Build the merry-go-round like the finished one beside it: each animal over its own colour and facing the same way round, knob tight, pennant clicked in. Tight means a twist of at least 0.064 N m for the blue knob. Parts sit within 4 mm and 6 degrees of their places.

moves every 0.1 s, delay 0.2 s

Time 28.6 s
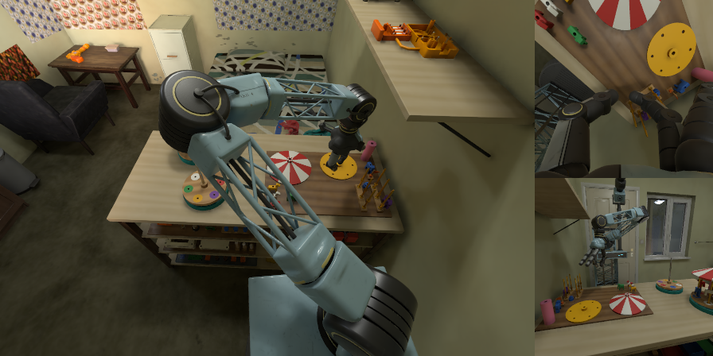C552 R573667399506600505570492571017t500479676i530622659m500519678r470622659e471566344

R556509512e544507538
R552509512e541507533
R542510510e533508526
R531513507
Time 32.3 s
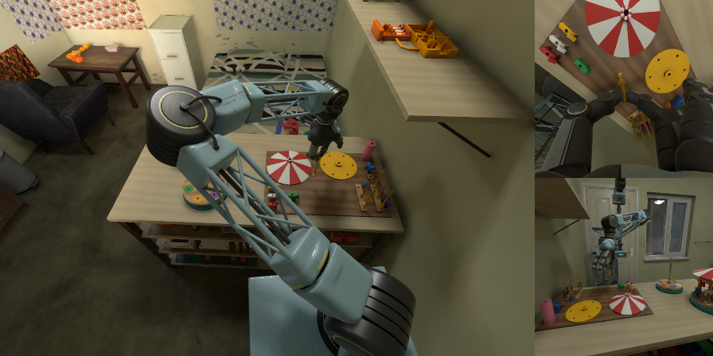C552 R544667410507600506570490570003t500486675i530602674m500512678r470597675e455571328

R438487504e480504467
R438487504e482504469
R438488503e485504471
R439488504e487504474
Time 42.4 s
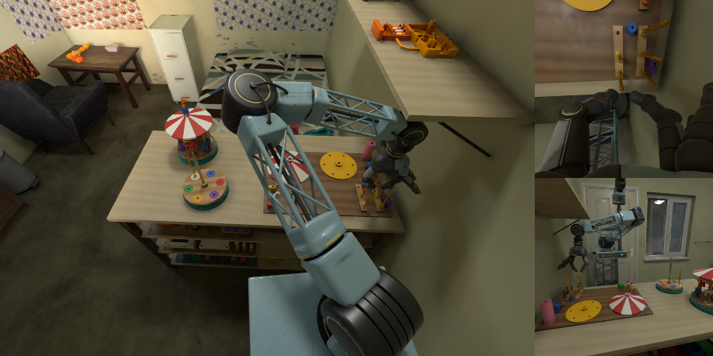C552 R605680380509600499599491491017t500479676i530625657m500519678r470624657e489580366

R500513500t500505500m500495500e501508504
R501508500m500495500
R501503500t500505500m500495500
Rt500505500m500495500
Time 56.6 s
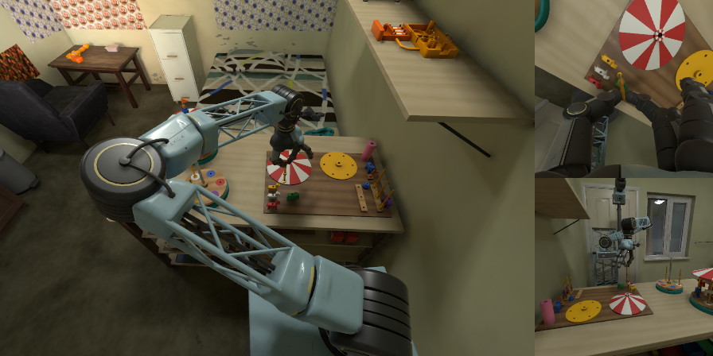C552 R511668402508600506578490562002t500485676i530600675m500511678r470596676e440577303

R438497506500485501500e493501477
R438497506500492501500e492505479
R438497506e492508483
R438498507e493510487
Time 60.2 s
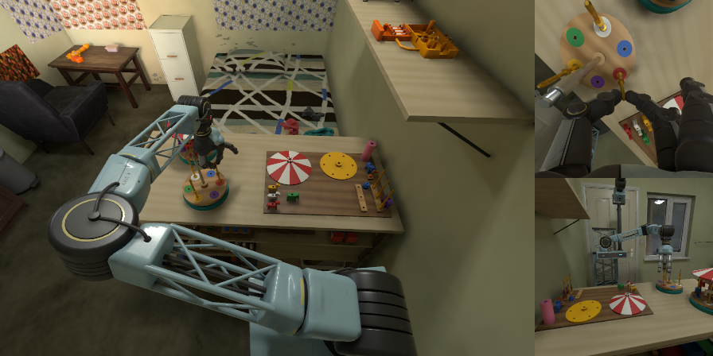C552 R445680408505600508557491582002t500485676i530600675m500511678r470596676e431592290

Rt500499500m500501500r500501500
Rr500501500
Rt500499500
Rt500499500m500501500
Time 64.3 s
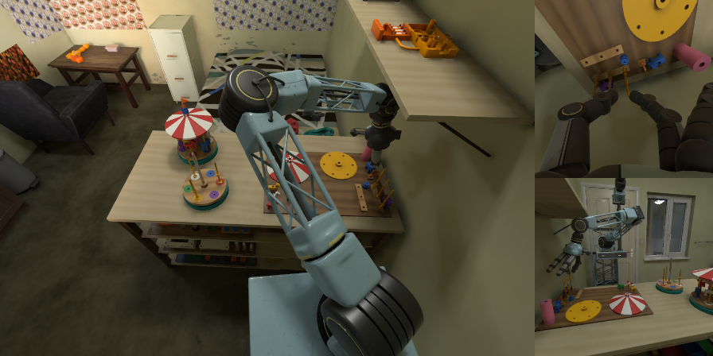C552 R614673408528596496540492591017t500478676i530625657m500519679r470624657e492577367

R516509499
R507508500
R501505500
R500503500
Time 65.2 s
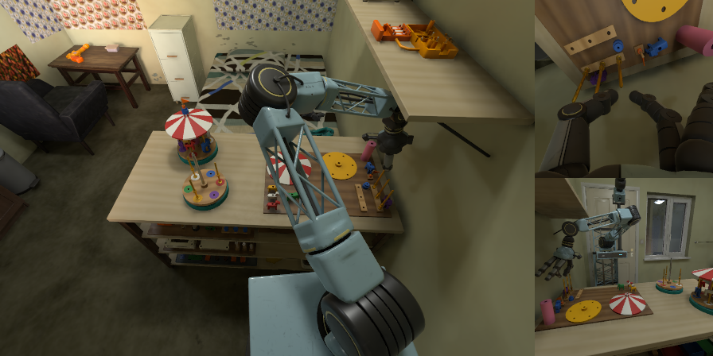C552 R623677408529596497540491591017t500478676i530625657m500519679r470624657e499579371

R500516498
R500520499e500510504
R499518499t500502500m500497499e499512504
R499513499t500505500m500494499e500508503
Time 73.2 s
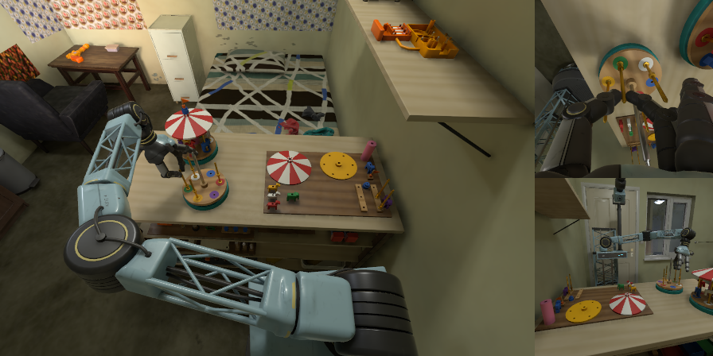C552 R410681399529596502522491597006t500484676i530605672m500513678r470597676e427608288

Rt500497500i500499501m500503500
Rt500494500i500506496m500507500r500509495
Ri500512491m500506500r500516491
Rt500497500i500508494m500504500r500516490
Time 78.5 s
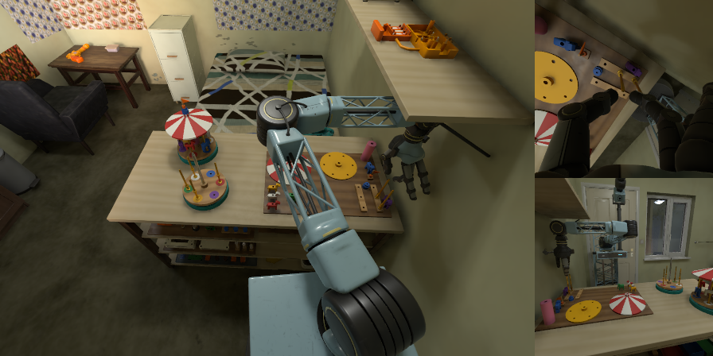C552 R623678394504600492543491410018t500478676i530624657m500520678r470622659e506607382

R500517499t500502500m500498500r500502498e498512501
R500513500t500505500m500495500
R500508500500501500500m500495500
Rt500505500m500495500r500503497
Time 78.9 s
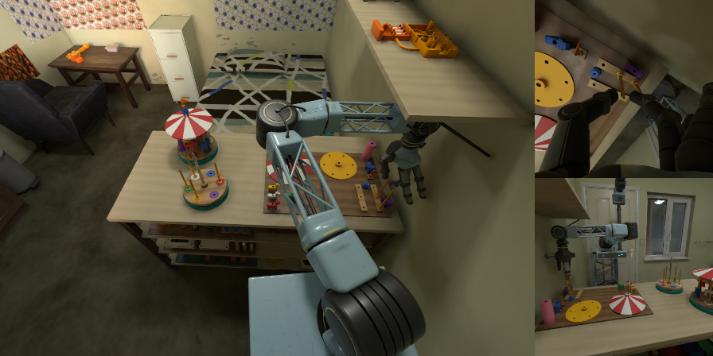C552 R623685393504600492543491410016t500479676i530624657m500519678r470622660e506610383

Rt500505500m500495500
Rt500505500m500495500
R500499500t500501500m500499500
R500494500t500503498i500499501m500494497r500503497
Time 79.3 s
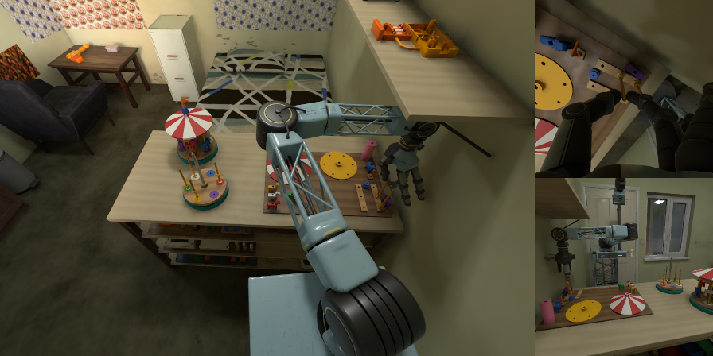C552 R623686393504600492542491410005t500484676i530624657m500513678r470621660e506610383

R499488500t500506497i500493506m500489495r500499500
R494483501t500508496m500486494r500495504e493494497
R485483502i500492506m500488495r500493505
R469486505t500508497i500492506m500487495r500495504
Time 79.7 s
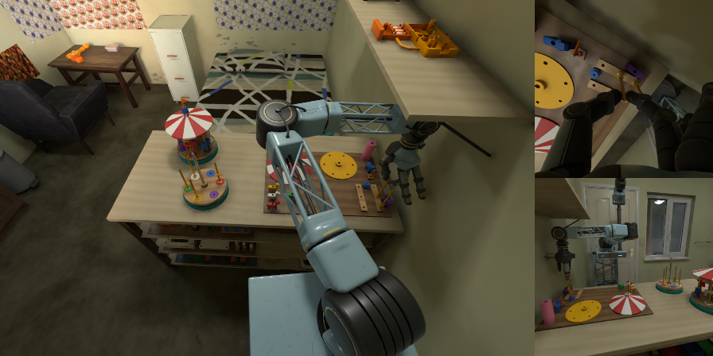C552 R622683393504600492542492410003t500485676i530621660m500512678r470618663e505608382

R454490507i500492506r500497502e459495481
R443493509i500492505r500499500e451502476
R439495510i500492505r500499501e449502472
R437495510i500492505r500496502e448501468
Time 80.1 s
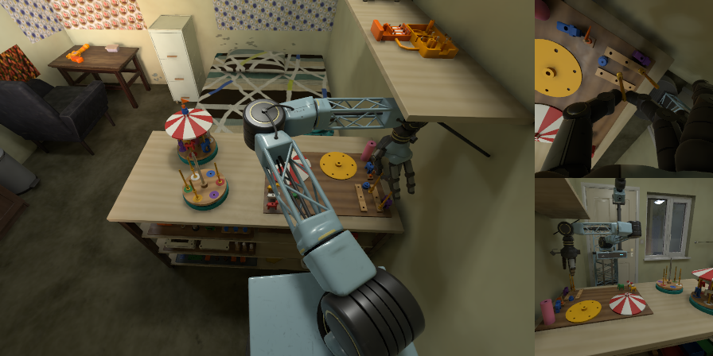C552 R607678395504600492542491409002t500485675i530612667m500511678r470609669e489607375

R437495509i500492505r500494503e451500466
R437496509500498501500i500492505r500496502e455500465
R437496510500496501500i500494503r500495503e459499464
R437495511500491501500r500494503e462499463
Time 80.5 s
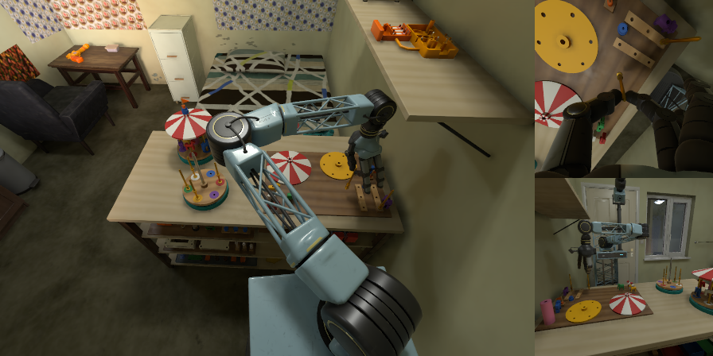C552 R580676399504600492542491410002t500485675i530602673m500511678r470604672e468608360

R437495510499485501500e462498460
R437495510499480500500i500498501r500497501e465498459
R437496510500477501500i500497501r500497501e468494458
R437496509500476501500e472494459
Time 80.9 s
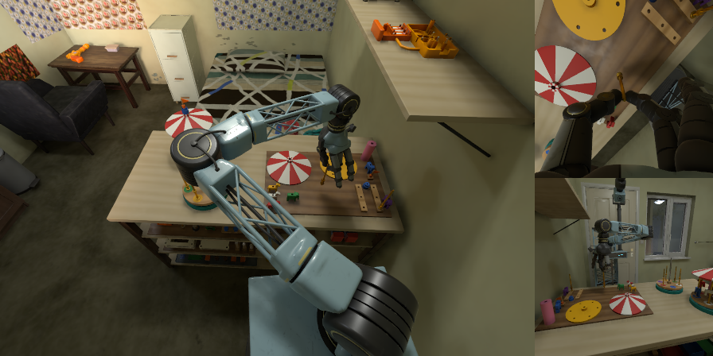C552 R553674403506600493556491418002t500485675i530597675m500511678r470598675e451607342

R437495509500476501500e475495460
R437495510500476501500e478495462
R437495510500475501500e481495464
R438495510500475501500e484496467
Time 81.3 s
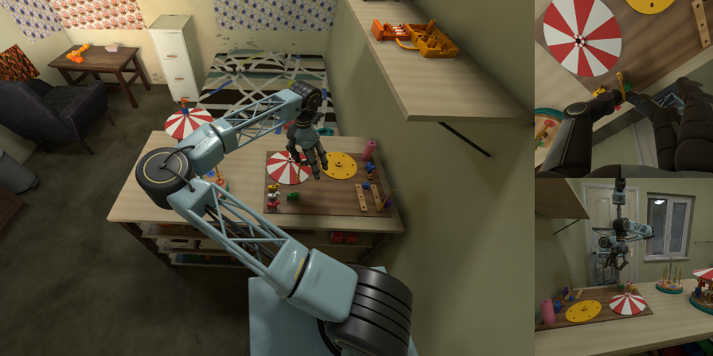C552 R526672407508600495581491443002t500485675i530594677m500511678r470596676e440606325

R437495510500476501500e486497469
R437495510500479501500e489497473
R438495510500482501500e491498477
R438495510501487501500e493498481
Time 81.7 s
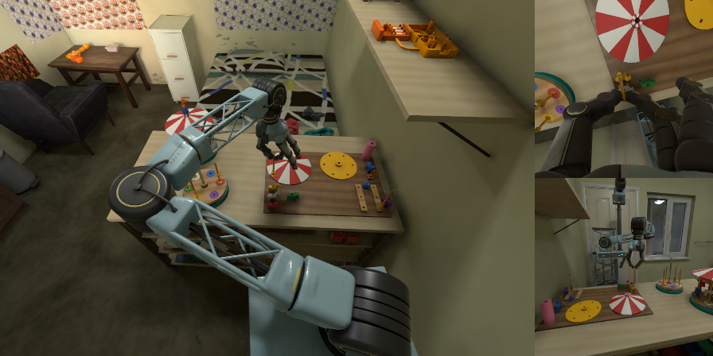C552 R499670411509600497596491475002t500485675i530594677m500511678r470596676e434605312

R438495510501493501500e494499483
R437495509e496501489
R438495510e498501495
R438497511e499502498
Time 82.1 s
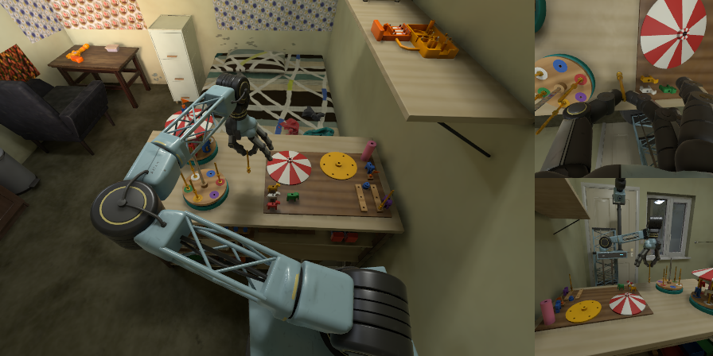C552 R472668415509600499599491492002t500485675i530594677m500511678r470596676e432605305

R439499510e500502502
R445504509e500505503
R453509508e500508504
R467516506
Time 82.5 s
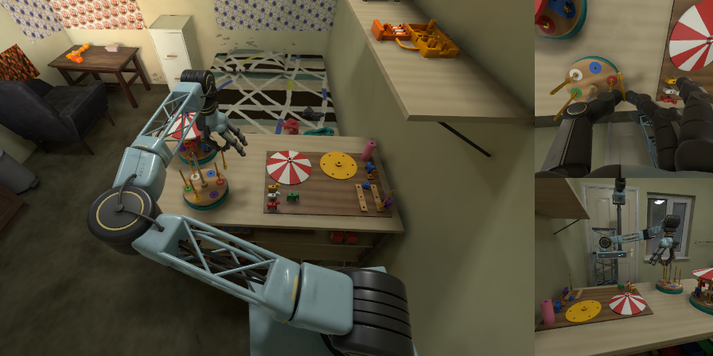C552 R445667419510600499599490492002t500485675i530594677m500511678r470596676e431607305

R480519504
R492516502
R498510501
R500505500
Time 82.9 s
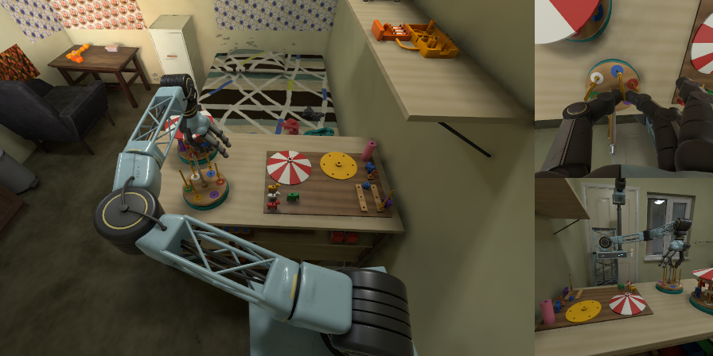C552 R432674421509600499599491491002t500485675i530594677m500511678r470596676e431610306

R501502500
R501501500
hold
hold
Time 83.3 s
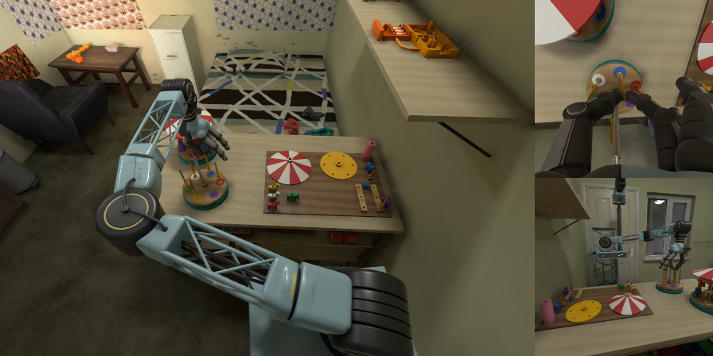C552 R432676421509600500599491491002t500485675i530594677m500511678r470596676e431611306

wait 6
R501500500
R502502500
R502504500
R501505500e499506500
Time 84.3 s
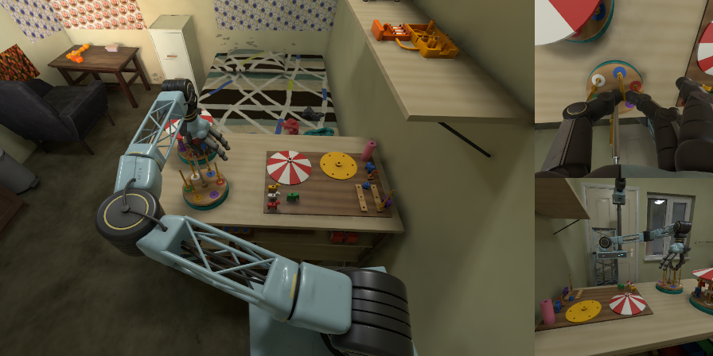C552 R432676421508600500599492491002t500485675i530594677m500511678r470596676e431611306

R500505500
R500505500
R500504499
hold
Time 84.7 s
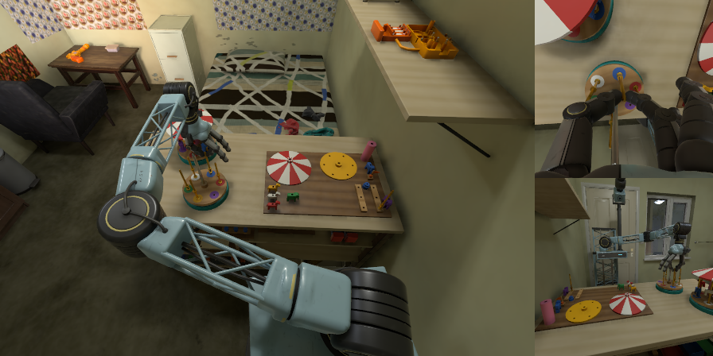C552 R433679421509600500599491491002t500485675i530594677m500511678r470596676e431613306

R500500500
hold
hold
R500503500
R500505500t500506498m500491496r500499500
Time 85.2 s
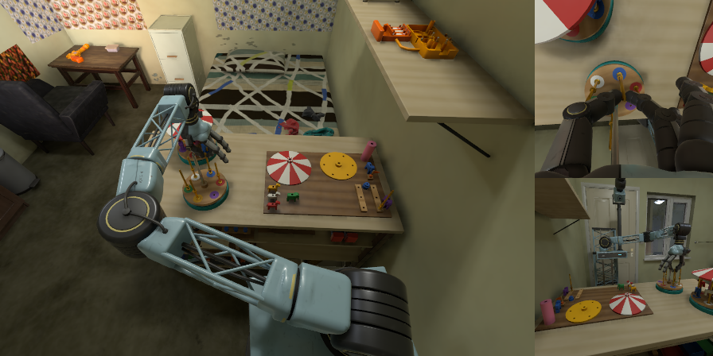C552 R433679421509600500599491491002t500485675i530594677m500511678r470596676e431613306

R501504500t500502499m500497499
R501501500500499500500t500499500m500501500r500501500
Rr500501500
Rt500499500
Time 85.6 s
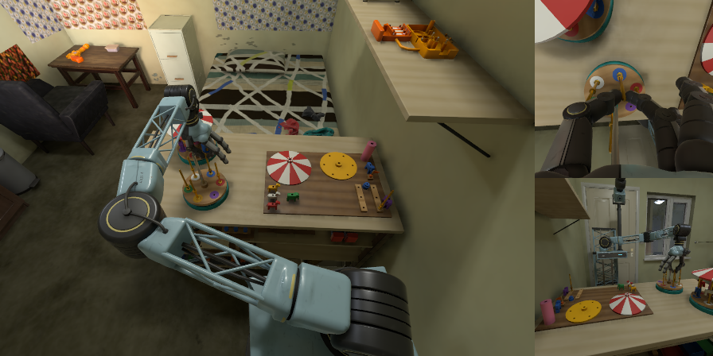C552 R433681421509600500599491491004t500485676i530594677m500512678r470595676e431614306

Rt500499500m500501500
Rt500497500m500503500
Rt500494500i500510495m500507500r500509495
Rt500495500i500517491m500505500r500517490
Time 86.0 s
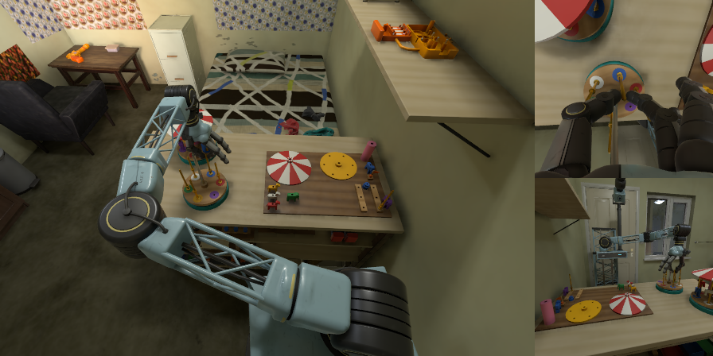C552 R433681421509600500599491492008t500483676i530594677m500514678r470596676e431614306

Rt500497500i500517491r500517490
R500499500i500516489r500516489
R500491500i500514489r500512491
R501481500i500511491r500510492e501493500
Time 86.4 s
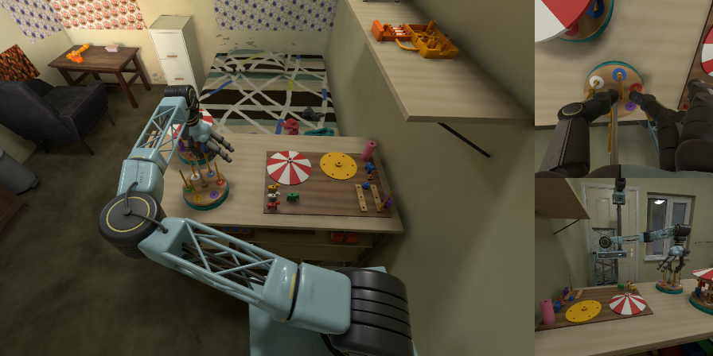C552 R433681421509600500599491492017t500478676i530613667m500519678r470614665e431614306

R507473498i500507494e501490500
R514472496i500504497r500504497
R529475493
R546481490e500487494
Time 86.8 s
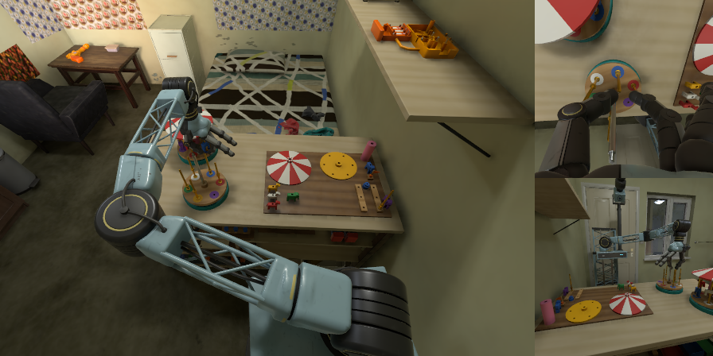C552 R435671420508600500599492492017t500478676i530624657m500519678r470624657e431609305

R557490488e500492496
R561497487e500495497
R563501486e500497499
R563502486e501498502
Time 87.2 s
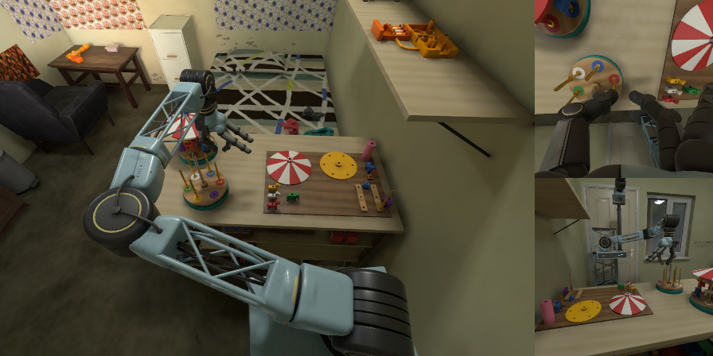C552 R457666416508600500599492492017t500478676i530625657m500519678r470625657e431604302

R563503486499502498500e502498505
R563503486499504498500e504497510
R563503486499510499500e505499515
R564503486500517499500e507502520
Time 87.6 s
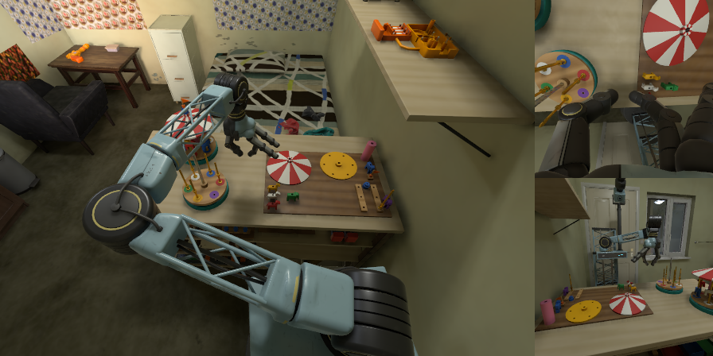C552 R484667410508600499599492489017t500478676i530625657m500519678r470625657e432602304

R563503486500521499500e508504523
R563502486499523499500e510504527
R563502487499524499500e513502531
R563503487499524499500e515505534
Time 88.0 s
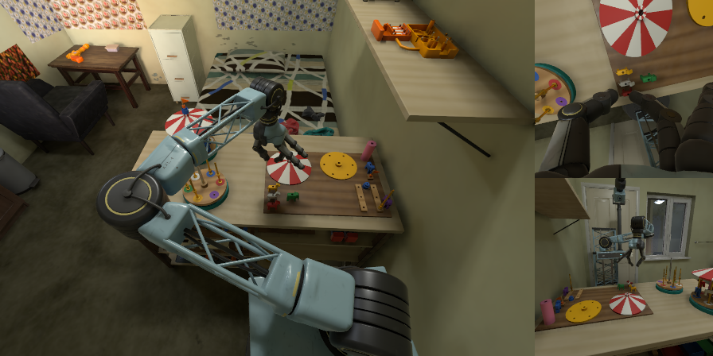C552 R510668404507600497592492462017t500478676i530625657m500519678r470625657e436603314

R563503486500524499500e518504536
R563503486500524499500e522503539
R562502486499524500500e524504541
R562502487499524499500e529503543
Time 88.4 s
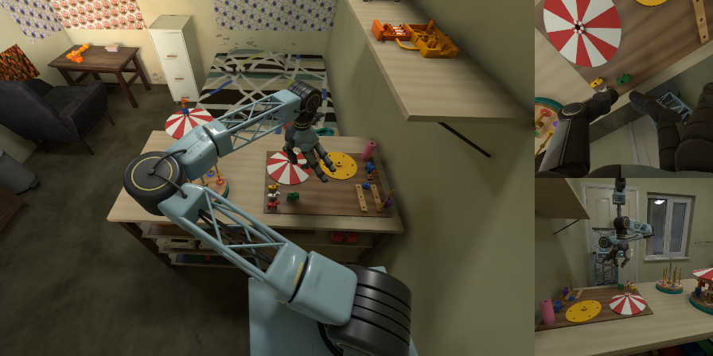C552 R537669398506600494573492432017t500478676i530625657m500519678r470625657e443603330

R562503487500522499500e531502542
R562503486500518499500e535501542
R562502486500512499500e538500541
R562502486500506499500e542499540
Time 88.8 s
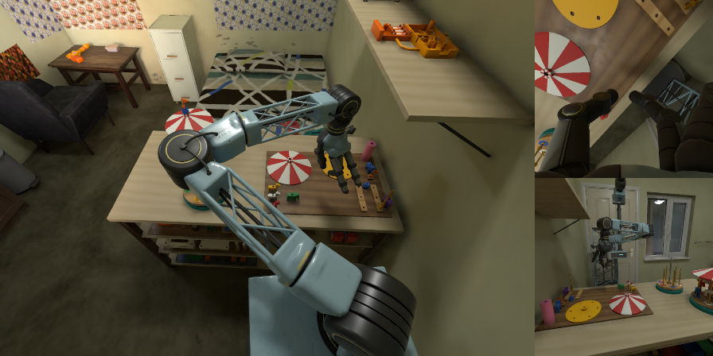C552 R563670393504600492548491412017t500478676i530625657m500519678r470625657e457604348

R562502485e544498538
R562503485500501499500e547496536
R562502486e549495534
R561502487e552497532
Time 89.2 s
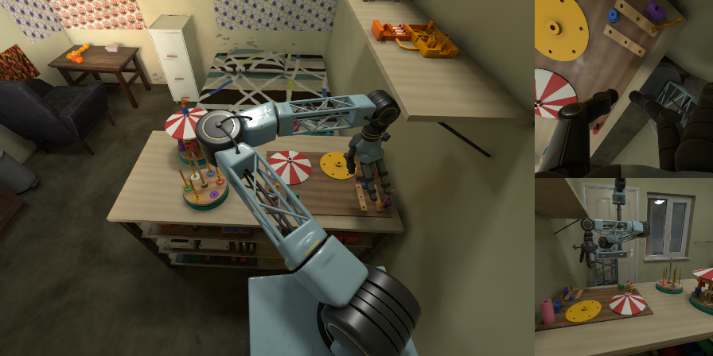C552 R590671387503600492542491410017t500478676i530625657m500519678r470625657e476602365

R556502488e548498527
R549504489e544499522
R538506491e535501516
R529509493e526505512
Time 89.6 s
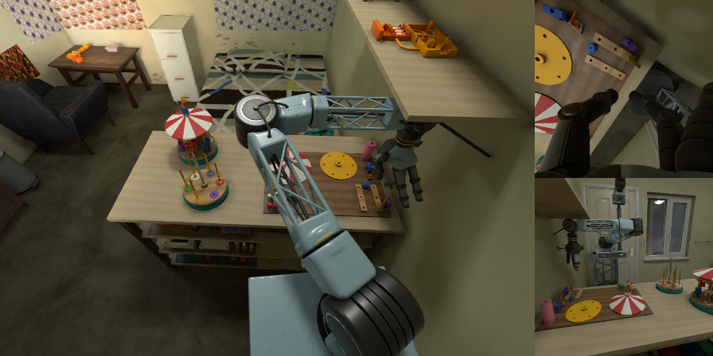C552 R614672382503600492542491410017t500478676i530625657m500519678r470625657e497600377

R516509496
R506508499
R501506500
R500503500
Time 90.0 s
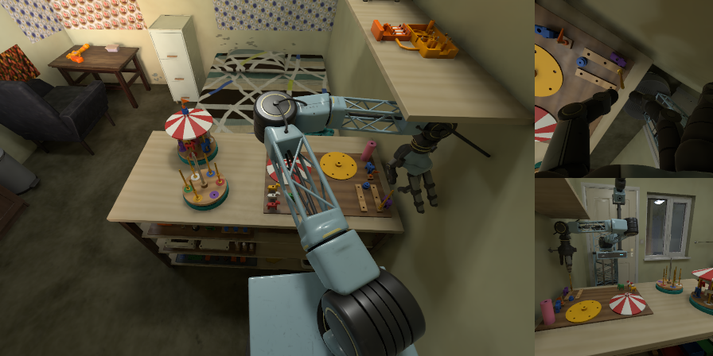C552 R622676380504600492542491410017t500478676i530625657m500519678r470625657e504602381

R500501500
hold
hold
hold
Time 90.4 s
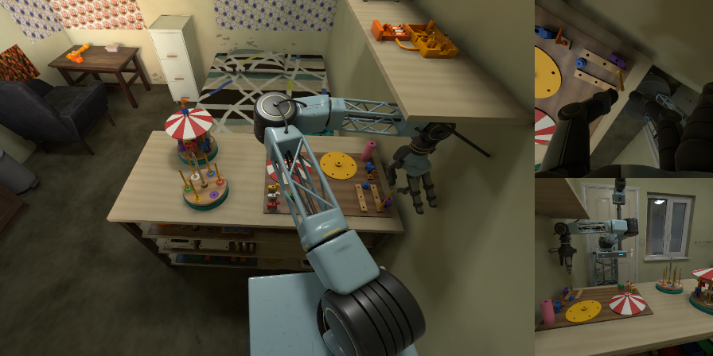C552 R622677380504600492542491410017t500478676i530625657m500519678r470625657e504602381

R499508499
R498516498
R499520498e500512502
R500518499t500502500m500497500e501512502
R500514500t500505500m500494500e502510502
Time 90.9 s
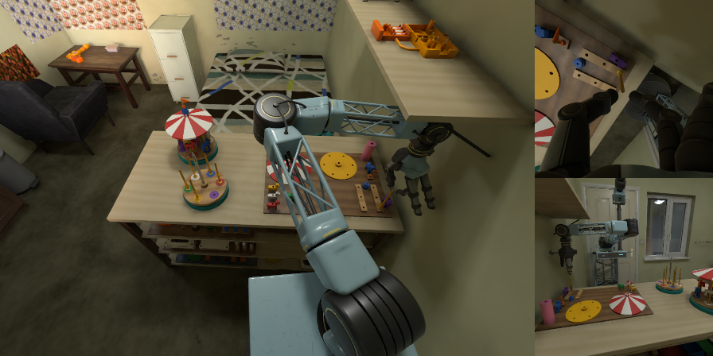C552 R622681379504600492542491410017t500478676i530625657m500519678r470625657e504605381

R500508500
R500504499t500505500m500494500
Rt500505500m500494500
Rt500505500m500494500
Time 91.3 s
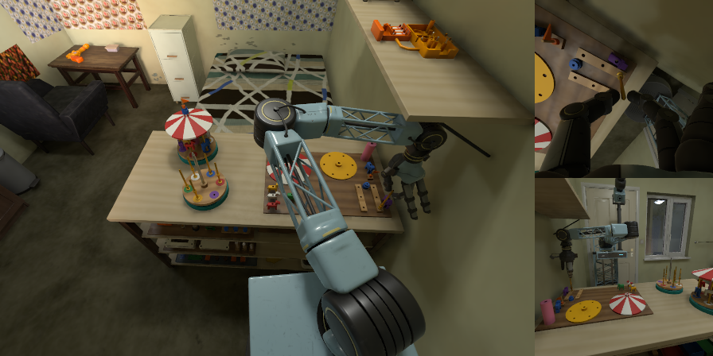C552 R622687379504600492542491410008t500482676i530625657m500514678r470625657e504608382

R500498500t500502499m500496498
R500493500t500504498i500498502m500491496r500498502
R499487500t500507496i500493506m500487493r500493506
R495479500t500508496i500492507m500487493r500492507e495489496
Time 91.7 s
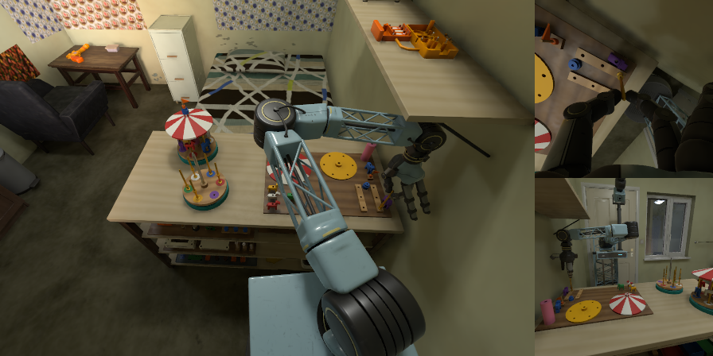C552 R622686379504600492542491410004t500484676i530625657m500512679r470625657e504607382

R488475501t500509496i500492507m500486494r500492507e489489493
R471475502t500509497i500492506r500492506e473490486
R454478503i500492506r500492506e457489477
R441484505i500493505r500493505e446494470
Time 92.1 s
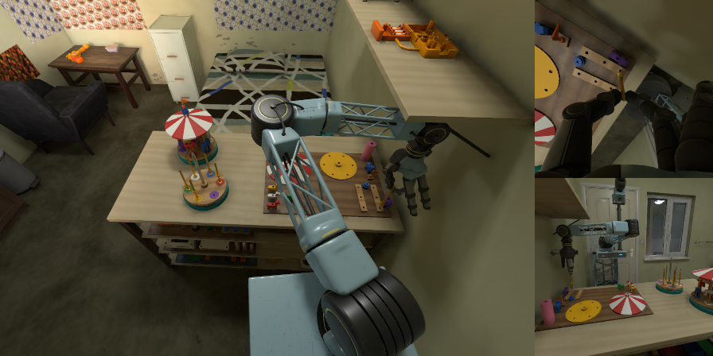C552 R618677379504600492542491410002t500485675i530616664m500511678r470616664e498602378

R437491504499500501500i500494504r500494504e445500467
R436496505i500497502r500498502e444502463
R435497505500499501500i500498501r500498501e445504459
R434497505500496501500i500498501e448505456
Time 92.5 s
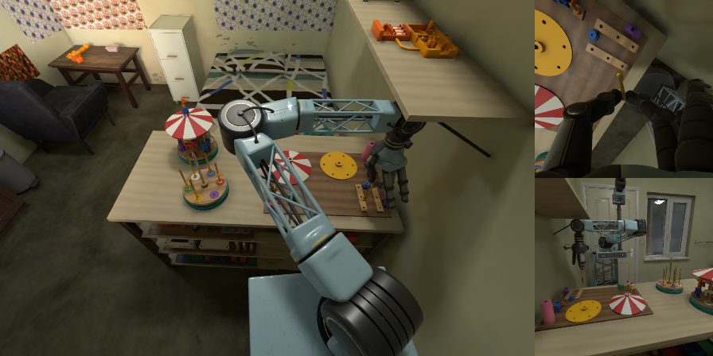C552 R594671381504600492542491410002t500485676i530608670m500511678r470608670e474601364

R435497505499493501500i500498501r500499500e451503453
R435497505499486501500i500497502r500504498e455501450
R435498504500479501500e458498446
R435498504500476501500e461497444
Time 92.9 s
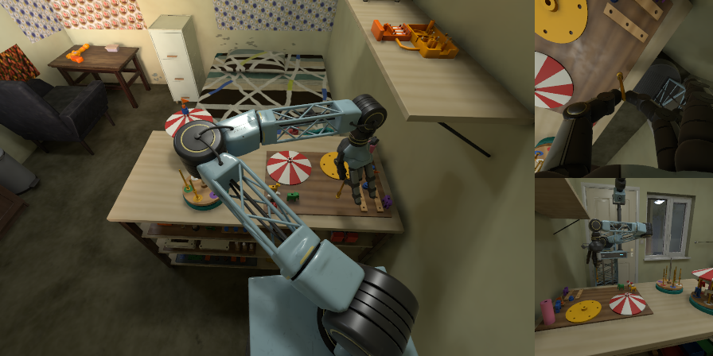C552 R566670383505600492549491413002t500485676i530605672m500511678r470602674e452603343

R435497504500475501500e467495444
R435497505500474501500i500500499r500499501e471497445
R435497505500474501500e475498446
R435497505500474500500i500499500e480497448
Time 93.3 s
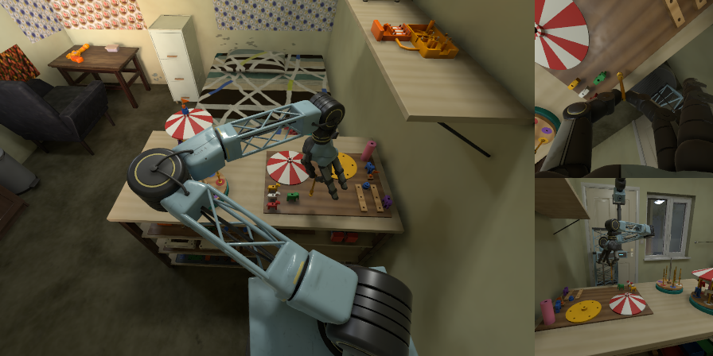C552 R538669384507600494576491436002t500485676i530603673m500511678r470608670e437603318

R436497504500475501500i500495502r500501499e483497451
R435497504500476501500i500494503e487497455
R436497505500477501500e490497459
R435497505500483501500i500495502r500497501e492498463
